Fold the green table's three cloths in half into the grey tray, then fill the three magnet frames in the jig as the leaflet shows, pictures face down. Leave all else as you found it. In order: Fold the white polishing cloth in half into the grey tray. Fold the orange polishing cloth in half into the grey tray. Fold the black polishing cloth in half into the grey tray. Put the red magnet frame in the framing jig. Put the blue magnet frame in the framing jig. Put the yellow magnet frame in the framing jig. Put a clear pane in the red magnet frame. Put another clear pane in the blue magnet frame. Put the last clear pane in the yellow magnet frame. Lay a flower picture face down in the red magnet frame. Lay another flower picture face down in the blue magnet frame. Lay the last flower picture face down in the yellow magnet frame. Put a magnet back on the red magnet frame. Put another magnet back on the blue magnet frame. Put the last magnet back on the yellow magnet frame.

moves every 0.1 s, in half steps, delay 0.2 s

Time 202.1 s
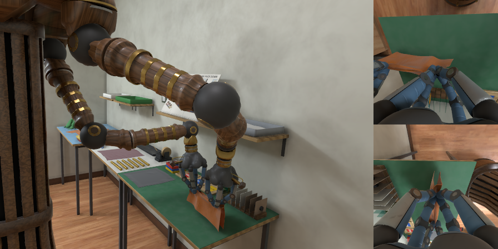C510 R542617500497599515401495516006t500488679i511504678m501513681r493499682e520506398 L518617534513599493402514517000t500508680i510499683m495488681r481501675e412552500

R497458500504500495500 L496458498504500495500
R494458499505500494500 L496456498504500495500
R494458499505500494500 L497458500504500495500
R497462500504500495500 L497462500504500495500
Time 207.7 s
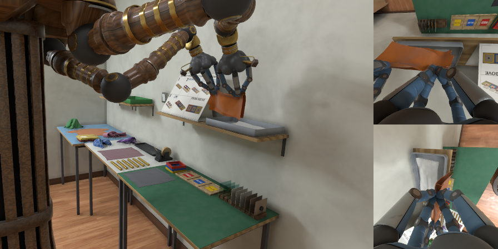C510 R559502522533586540406527518007t500487680i511504679m501513681r492498682e519447391 L536502555549585518414544525000t500507680i510499684m495489681r481501675e438503483

R541502534t500513493i484496491m499479488r521502488e522504538 L540502532t500475483i456501471m505538473r522499486
R535502529t500515491i481496488m499476485r525502485 L532504528t500473481i453501467m505541469r525500484
R522500518t500518489i477496485m499473482r529502481 L522502518
R511500511t500513492i484496490m499479487r521502487 L513500510t500475483i457501471m505538472r522500486
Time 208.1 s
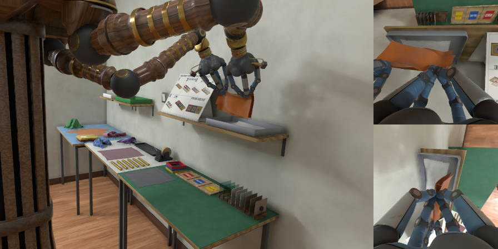C510 R571503531533585540406528518007t500487679i511504679m501513681r492498682e525449401 L547503563549585518414544525000t500507680i509499683m495489681r482500675e445498493

R504498505t500513493 L504498505t500481488i466501479m505530480r514500492
Lt500486492i473501486m505523487r507500497
hold
hold
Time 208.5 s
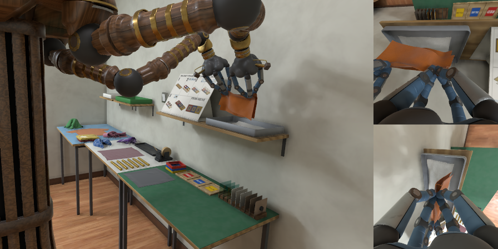C510 R573504532534585541406529519007t500487680i511504679m501513681r492498682e526450402 L550503565550585519414545525000t500507680i510499684m495489681r482500675e446498494

Lm505523486r508499496
hold
hold
hold
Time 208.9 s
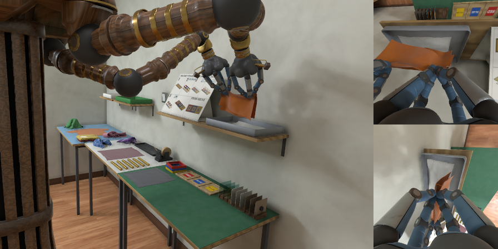C510 R573504532534585541406529519007t500487680i511504679m501513681r492498682e526450402 L550503565550585519414545525000t500507680i510499684m495489682r481501675e446498494

hold
R497500500 L496502501
R497504500 L496506501
R498510501 L498510501
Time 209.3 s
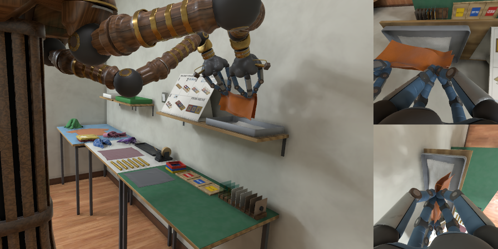C510 R573504532534585541406529519007t500487680i511504679m501513681r492498682e526450402 L550504565550585519414545525000t500507680i510499684m495489681r481501675e446498494

R498516501 L498514501
R500520503 L500520503e498506501
R500522503 L500522503
R498522501 L498522501
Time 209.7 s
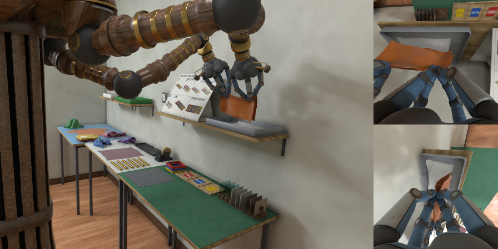C510 R573508533534585541406529519007t500487680i511504679m501513681r492498682e527452402 L550507565550585519414545525000t500507680i510499684m495489682r481501675e445500494

R497524502e504512505 L497524502
R498524504 L498524501
R500522503 L500524503
R498522501 L500524503
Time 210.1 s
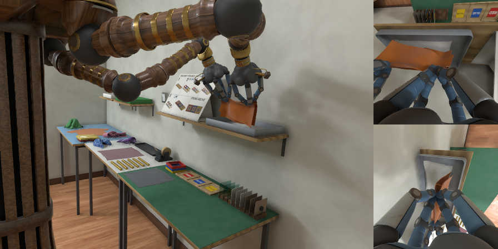C510 R574513533534585541406529519007t500487680i511504679m501513681r492498682e528454403 L551513565550585519414545525000t500507680i510499684m495489681r481501675e444503495

R498524501 L498524504
R501524502 L500524503
R502522503 L501522504
R505520506 L505520506
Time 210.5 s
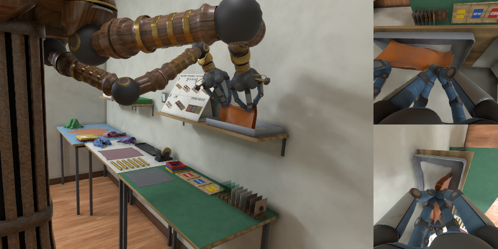C510 R575519534534585541406529519007t500487680i511504679m501513681r492498682e528458403 L552519566550585519414545525000t500507680i510499684m495489681r481501675e443507495

R509520508 L509520508e506500511
R511518511 L511518511e507496512
R511514511 L511514511
R511512511 L511514511
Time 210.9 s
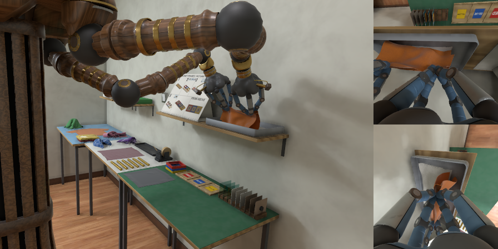C510 R577524535534585541406528519007t500487680i511504679m501513681r492498682e529462405 L554524568549585519414545525000t500507680i510499684m495489681r481501675e444508497

R513512513 L513514513
R514512512 L513512513
R514512512 L513512513
R513512513e509510521 L515512513
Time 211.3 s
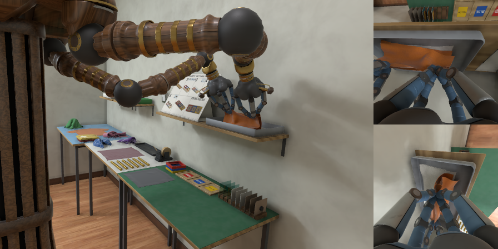C510 R581527538534585541406529519007t500487680i511504679m501513681r492498682e531463408 L557527570549585519414545525000t500507680i510499684m495489681r481501675e445508499

R515510513e508504519 L515510513
R515510513 L513510513
R514510512 L513510513
R513510513 L515508513
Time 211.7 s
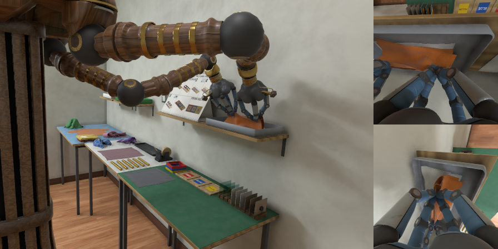C510 R585531541534585541406529519007t500487680i511504679m501513681r492498682e532465412 L562531573549585519414544525000t500507680i510499684m495489681r481501675e447508504

R514512512 L514512512e509490521
R515512513 L514512512e509490521
R514510515 L514510515e510492523
R513510513 L514512515
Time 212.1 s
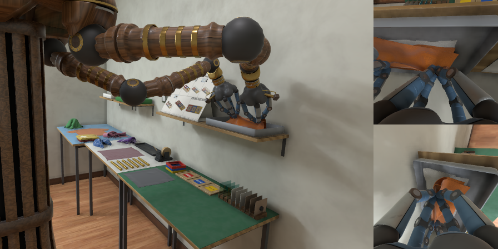C510 R589533544534585541406529519007t500487680i511504679m501513681r492498682e534467416 L566533576549585519414545525000t500507680i510499684m495489681r481501675e448507507

R514510512 L514510512
R515510513 L513510513
R515510513 L513512513
R514510512 L514512512
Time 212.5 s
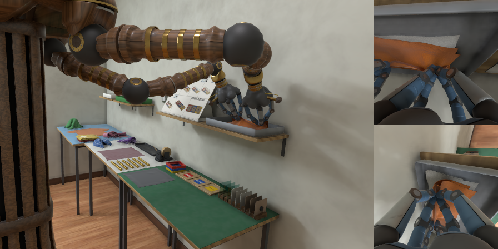C510 R593536547534585541406528518007t500487680i511504679m501513681r492498682e535469420 L570536579549585519414545525000t500507680i510499684m495489681r481501675e450506512

R514512512 L513510513
R511510511 L511508511
R510506510 L510506510
R506502508 L506504508
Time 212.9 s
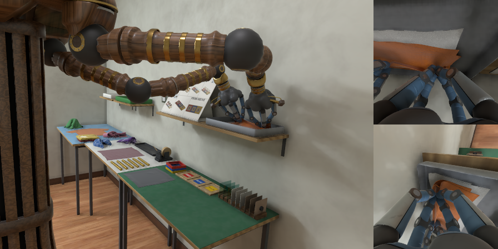C510 R597539549534585541406528518007t500487680i511504679m501513681r492498682e536472423 L574539582549585519414545525000t500507680i510499684m495489682r481501675e452505516

R504500505 L502500506
hold
hold
R496498501
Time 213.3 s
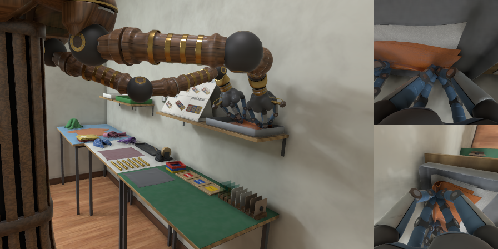C510 R599540551534585541406529519007t500487680i511504679m501513681r492498682e536472425 L576540583550585519414545525000t500507680i510499684m495489682r481501675e452505518

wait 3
Rt500511493i487496491m499482489r518502489 Lt500488493i476501488m505520488r507499497
Rt500502496i497496496m499493494r504502495 Lt500502498i491501494m505507493r502499500
R497496500t500492499i508496499m499506497r490502496 Lt500511498i507501495m505492497r497499502
Rt500490500i512496501m499511499r483502500 Lt500515499i511501496m505487498r495499503
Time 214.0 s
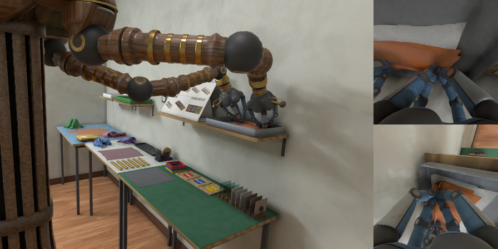C510 R599540551534585541406529519007t500487679i512504678m501513681r492498682e536472425 L575540583550585519414545525000t500508680i510499684m495489681r481501675e452505518

Rt500490501i513497502m500512500r481502500 Lt500515500i517500498m504485500r494499503
Rt500495500i508499502m500508501r489501500 Lt500508500i513500498r497500502
Rt500499500i503500501m500503501r497500499 Lt500502500i505500499m500497501
Rr501500499
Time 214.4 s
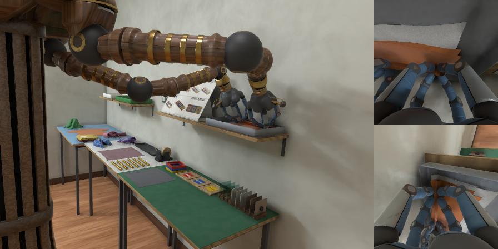C510 R599540551534585541406529519028t500476679i523500678m500523678r476500680e536472425 L576540583550585519414545525027t500523679i522500680m500477678r476500678e452505518

Rm500499500 Lm500501500r501500500
R496494501r501500500 L497496500t500496498i494500498m500506497r506500497
L497494500r507500497
R496492501 L496492501t500497499i496500498m500504498r504500498
R497492500 L496490501t500503502i503500502m500497502r496500502
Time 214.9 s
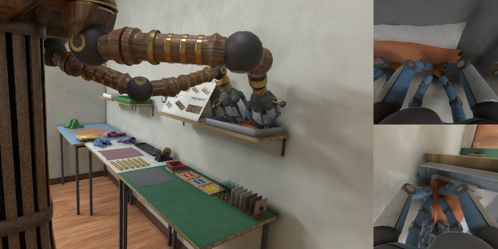C510 R599540551534585541406529519029t500476679i524500679m500524679r475500679e536472425 L576540583550585519414545525024t500522678i522500678m500478678r479500678e452504518

R498492501 L496490501i504500502
R497492500 L496492501t500503501
R496490501 L498492501
L497492500
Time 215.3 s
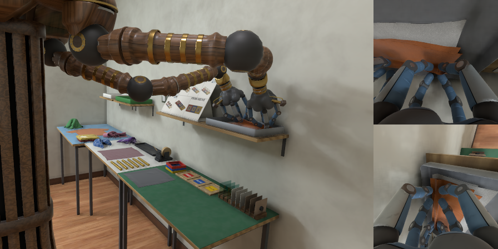C510 R599539551534585541406529519029t500476679i524500679m500524679r476500679e536472425 L576539583550585519414545525025t500523679i522500678m500478678r478500678e453504518

R496494501 L496494501
R496494501 L496494501
hold
R496496501
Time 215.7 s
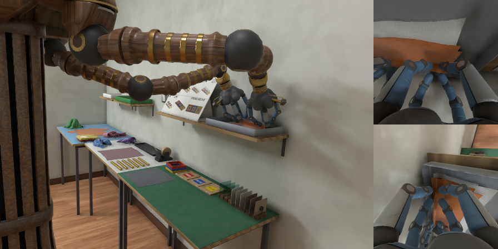C510 R599538551534585541406529519029t500476679i524500679m500524679r476500679e536471425 L576538583550585519414545525027t500524679i524500679m500477679r477500679e453503518

R497496500
hold
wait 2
R493486498t500494500i505500500m500506500r494500500e502492503 L493486498t500505500i506500500m500494500r494500500
R491474495t500489500i511500500m500511500r489500500 L489474493t500511500i511500500m500488500r488500500e504484499
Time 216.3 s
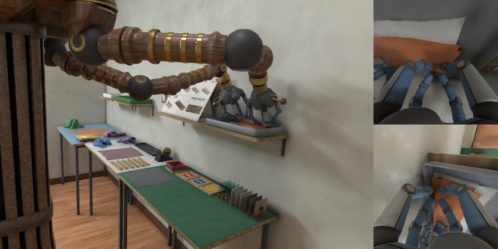C510 R599537551534585541406529519029t500476679i524500679m500524679r476500679e536471425 L576537583550585519414545525027t500524679i524500679m500477679r477500679e453503518

R483458488t500484500i516500500m500516500r484500500 L485458487t500516500i516500500m500484500r484500500e503478490
R477446480t500483500i518500500m500518500r482500500 L477448480t500517500i518500500m500482500r482500500e502478483
R461444469t500486500i515500500m500515500r485500500 L460444471t500514500i516500500m500485500r485500500
R448448462 L447446460i510500500r490500500
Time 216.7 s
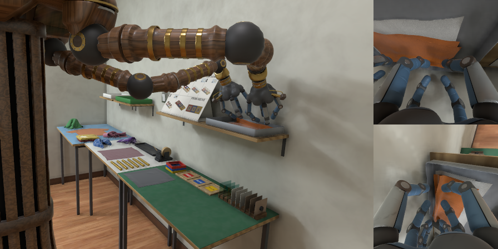C510 R596529548534585541406529519060t500459679i539500679m500539679r461500678e535465421 L573529581550585518414545525059t500540679i539500679m500461679r462500679e453500514

R439458454 L437458455
R432470449500500503500e480480448 L429470454500500503500e478510449
R430478448498500504500e477480447 L426482454e474514447
R428484447e474488447 L426486454498500504500e470520452
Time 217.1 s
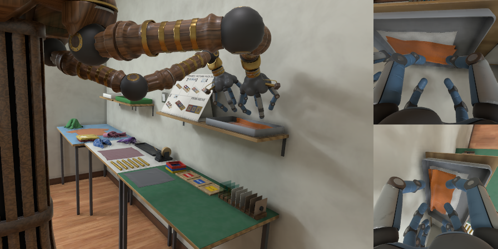C510 R584520538534585541406529519077t500451679i548500679m500548679r452500679e531460409 L560520571550585518414545525076t500548679i548500679m500452679r452500679e448503501

R427490448e473492445 L424490455e470520455
R428488447498500504500 L423490456498500504500e467518455
R427490448 L422492454498500504500e467520457
R425494452498500504500 L421494457498500504500e467520460
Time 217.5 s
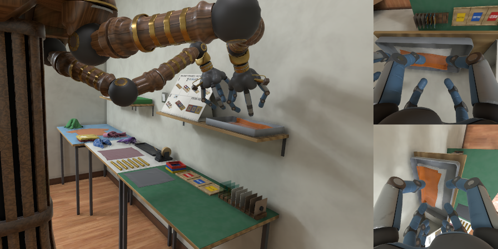C510 R569518526533585540406528519077t500451679i548500679m500548679r452500679e524456396 L544517561549585517414544525076t500548679i548500679m500452679r452500679e440508490

R423500459496500505500 L417500465496500505500e466522463
R420506469496498505500 L415506475498500507500e468520469
R417514481495498506500 L413516486498498507500
R418520493495500506500 L414522496496498508500e470522478
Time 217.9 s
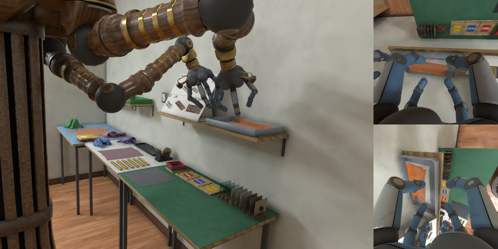C510 R552518517531587539405526518077t500451679i548500679m500548679r452500679e518454387 L527517553547587516413543524076t500548679i548500679m500452679r452500679e431513480

R420526504495500506500 L416528509496500508500e475500471
R421532516495500506500 L419532520496500508500e480500478
R424536526495500506500 L424538529495500509500e488494481
R429540535495500506500 L427542536495500509500e493488485
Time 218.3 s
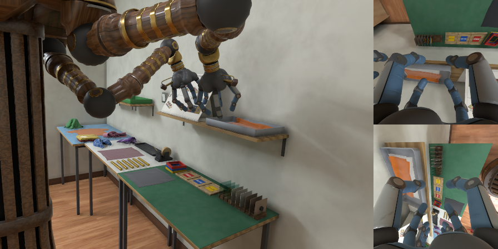C510 R535523517527589536404522518077t500451679i548500679m500548679r452500679e519454389 L509523553544589514411540523077t500548679i548500679m500452679r452500679e425517475

R433542541495498506500 L433542541496500508500e499478486
R436544545495498506500 L436546545496498508500e504476489
R438544548496500508500 L438546548496498508500e512474496
R441544548495500506500 L440544549496500508500e516478505
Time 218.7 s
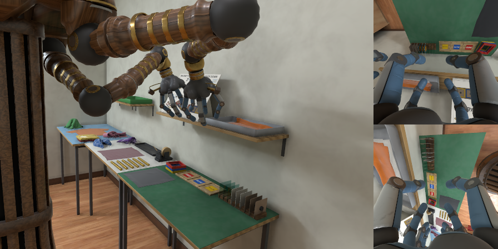C510 R520533525523592533403518517077t500451679i548500679m500548679r452500679e528458403 L494533562539591510409537521077t500548679i548500679m500452679r452500679e424513471

R444544551496500505500 L444544551496500508500e521486514
R445546553496500505500 L446546554498498507500e525478516
R448546553496500505500 L446548555496498505500e528486526
R449546555496500505500 L448546553496500505500e525508536
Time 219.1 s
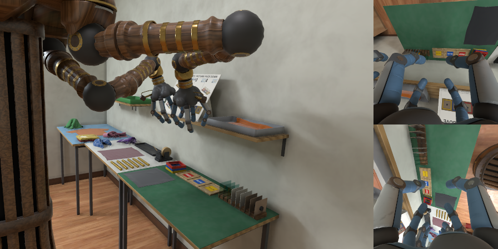C510 R508544536519594530402514517077t500451679i548500679m500548679r452500679e535464422 L482543573535593508408533520077t500548679i548500679m500452679r452500679e428508473

R450548556496500505500 L450546556498500507500e526516543
R451546558498500504500 L451548558498500507500e535490541
R453546557498500504500 L454548558496500505500e537488545
R453548557498498504500 L456546557e529510551
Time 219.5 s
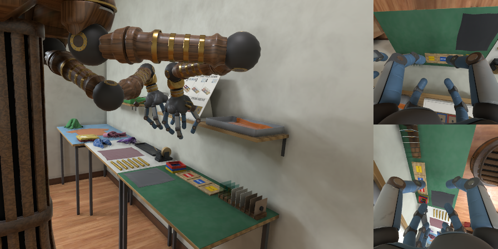C510 R498555549515595527402511517077t500451679i548500679m500548679r452500679e539473442 L471554586531595505406529520077t500548679i548500679m500452679r452500679e434509482

R457548559498498504500 L455548560498500504500e524528557
R458548560498500504500 L457548562496498505500e522532564
R458548560498500504500 L459548562498498504500e519532567
R458548560498500504500 L458548560498500504500e516532566
